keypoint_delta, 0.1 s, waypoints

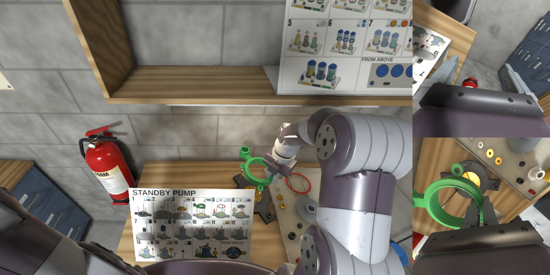R 248 581 387, 0 100 2, 71 1 -70, 13. L -384 589 118, 1 100 0, -96 1 -28, 94. Base. Camera 805, 0 69 72, 100 0 0

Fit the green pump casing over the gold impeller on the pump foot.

R504505499509499492490499511 L501500500499499500499500500 B500500500
